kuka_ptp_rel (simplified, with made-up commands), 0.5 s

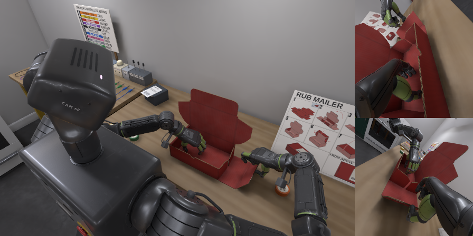R joints 40 50 -42 79 114 -69 -77, 487 -230 67, 6 32 -94, 15 93 33, 25, tips 16 20 105, 16 76 108, 6 44 74, -10 40 66, -22 39 60. L joints 38 27 -53 101 47 -63 -20, 472 36 19, 20 7 -98, -35 94 -1, 50, tips 15 -14 125, 21 -79 126, 4 -80 125, -12 -80 121, -27 -82 109. Torso joints 426. Base. Camera -103 -349 797, 60 49 -64, 59 -80 -6

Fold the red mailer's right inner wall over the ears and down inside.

R: PTP_REL {A1 -3.70, A2 -2.52, A3 3.46, A4 -12.37, A5 5.07, A6 -4.71, A7 -13.54}
R: GRIP(27.7)
R: SET_thumb({thumb_x 0.8, thumb_y -3.0, thumb_z 1.3})
L: GRIP(57.8)
L: SET_index({index_x 0.0, index_y -1.2, index_z -1.1})
